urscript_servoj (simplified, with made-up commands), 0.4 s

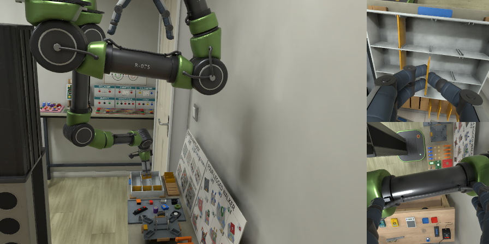R joints -4 76 129 -3 115 2, 274 -202 1619, 0 0 -100, 100 0 0, 126, tips 0 -75 146, 12 74 147, -12 74 147. L joints 32 -11 92 -31 -60 -108, 357 432 878, 11 -8 -99, -1 100 -8, 0, tips 0 6 144, 12 -7 146, -12 -7 146. Torso joints 829. Base. Camera 235 -981 1625, 20 93 -30, 98 -18 8
right: servoj([-0.0685, 1.3253, 2.2560, -0.0484, 2.0043, 0.0322])
right: rq_move(0)
right: set_thumb([0.000, -0.075, 0.146])
right: set_index([0.012, 0.074, 0.147])
right: set_middle([-0.012, 0.074, 0.147])
left: servoj([0.5637, -0.1993, 1.6135, -0.5450, -1.0412, -1.8910])
left: rq_move(255)
left: set_thumb([0.000, 0.006, 0.144])
left: set_index([0.012, -0.007, 0.146])
left: set_middle([-0.012, -0.007, 0.146])
set_torso([0.829])
set_base([0.000, 0.000, 0.0000])

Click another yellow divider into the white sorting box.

left: servoj([0.5714, -0.2028, 1.5944, -0.5444, -1.0080, -1.8795])
left: set_thumb([0.000, -0.015, 0.132])
left: set_index([0.012, 0.011, 0.136])
left: set_middle([-0.012, 0.012, 0.136])
set_base([0.000, 0.000, -0.0002])
